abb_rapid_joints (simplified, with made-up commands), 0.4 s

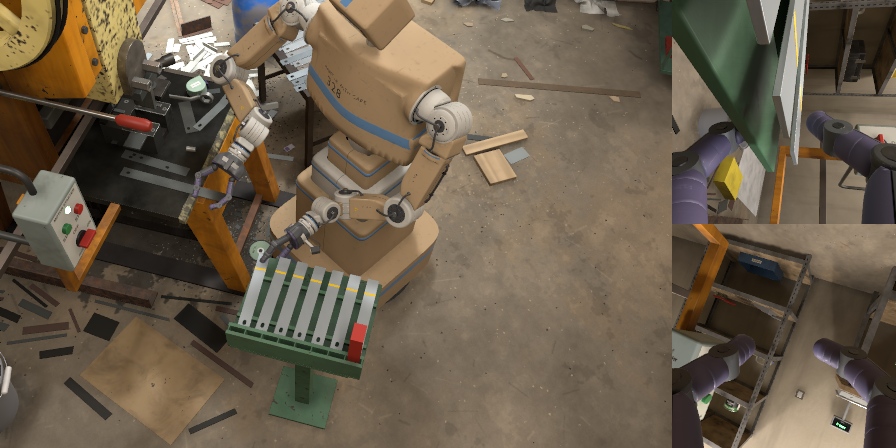R joints 48 28 -84 108 45 -63 -75, 535 -119 103, 90 12 -42, -28 90 -33, 41, tips 0 -29 146, 0 29 147. L joints 29 6 -86 70 70 -27 -151, 510 108 8, 99 -1 -16, 16 1 99, 31, tips 0 24 146, 0 -24 146. Torso joints 321. Base. Camera 1111 885 1655, -42 -37 -83, -71 70 5
T_ROB_R: MoveAbsJ [47.7,27.7,-83.5,108.0,45.2,-63.1,-74.6], v10, fine, tool0;
T_ROB_R: g_MoveTo 41.4;
T_ROB_R: Set_thumb [0.0,-29.1,146.5];
T_ROB_R: Set_index [0.0,28.9,146.7];
T_ROB_L: MoveAbsJ [28.6,5.9,-85.6,69.8,70.2,-27.1,-150.6], v10, fine, tool0;
T_ROB_L: g_MoveTo 31.2;
T_ROB_L: Set_thumb [0.0,24.3,146.1];
T_ROB_L: Set_index [0.0,-23.5,146.5];
Set_torso [321.1];
Set_base [0.0,0.0,0.0];

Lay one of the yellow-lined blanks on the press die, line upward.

T_ROB_R: g_MoveTo 41.6;
T_ROB_R: Set_thumb [0.0,-29.2,146.4];
T_ROB_R: Set_index [0.0,29.3,146.7];
T_ROB_L: MoveAbsJ [28.9,3.9,-83.6,63.6,67.6,-26.8,-147.0], v80, fine, tool0;
T_ROB_L: g_MoveTo 31.6;
T_ROB_L: Set_thumb [0.0,25.0,145.9];
T_ROB_L: Set_index [0.0,-23.6,146.0];
